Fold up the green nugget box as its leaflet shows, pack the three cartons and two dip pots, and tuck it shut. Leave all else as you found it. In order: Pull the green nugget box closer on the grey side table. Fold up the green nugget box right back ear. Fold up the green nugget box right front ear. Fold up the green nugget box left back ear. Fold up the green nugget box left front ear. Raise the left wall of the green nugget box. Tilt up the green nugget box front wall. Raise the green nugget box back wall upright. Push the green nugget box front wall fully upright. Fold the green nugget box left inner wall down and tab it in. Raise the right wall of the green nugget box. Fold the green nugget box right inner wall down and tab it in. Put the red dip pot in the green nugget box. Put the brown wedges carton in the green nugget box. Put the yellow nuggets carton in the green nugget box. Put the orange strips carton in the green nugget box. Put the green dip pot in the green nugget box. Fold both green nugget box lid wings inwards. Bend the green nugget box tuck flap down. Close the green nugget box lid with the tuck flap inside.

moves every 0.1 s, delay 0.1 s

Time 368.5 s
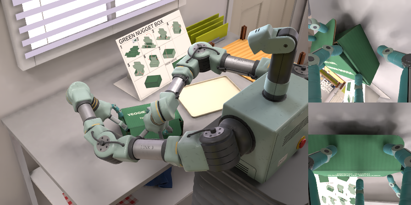C539 R499769542484583554405472514098t500445647i552528647m452528647e547702567 L466770547556581518424559473076t500546646i539478646m460474647e469729476

R497494512501501500500i492502500 Li497512500m500503499
R497491511500501500500t500499500i490502500
R498490510498501499500 Lm501503499
R498489510497501499500i490503500 Li499512501
R499489509495501498500i490502500 Lm500503500
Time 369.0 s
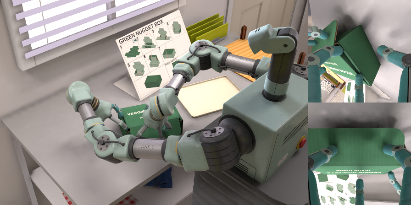C539 R499766545484584551405473515097t500444647i549529646m452528647e549701569 L466770547556581518424559474075t500546646i538478646m460476646e469729476

R498489509494501498500 Li499511501
R499490508494501498500
R499490509493501498500 Li500511500
R499490508493500497500i496500501
R499490507493500497500i498500501 Li501511500
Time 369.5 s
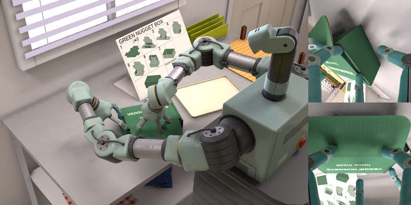C539 R498762548487589543404477518093t500444647i542530647m452528647e552699573 L466770547556581518424559474075t500546646i539477646m461476646e469729476

R499490506493500497500i501499501
R499491504494500498500i506498500
R500493503i506498500 Lm499503500
Li501511501
R501498502499500500500i503500500 Li502510501m499503501
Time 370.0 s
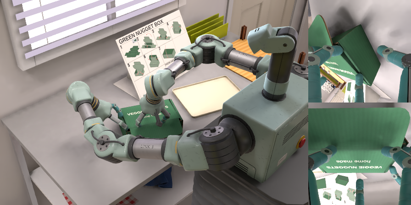C539 R497760549489592537404481519096t500444647i547528647m452528647e554699576 L466770547556581518424559474075t500546646i539477646m461476646e469729476

Re501506501
hold
R501499500 Li503510500
hold
R501498499 Lm498504500
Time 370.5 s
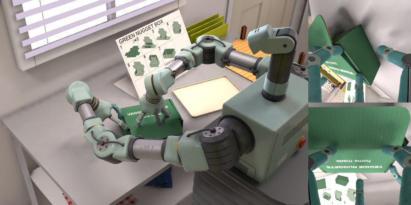C539 R497760549489592537404481519096t500444647i549528647m452528647e554700576 L466770547556581519424559474075t500546646i539477647m461477647e468730476

R501495497498498498500
R501490494497495496500 Li504510500
R501483490494491492500
R502478485492487490500
R503476478491484487500 L502506499i504509501
R504479474491484487500 L501503499
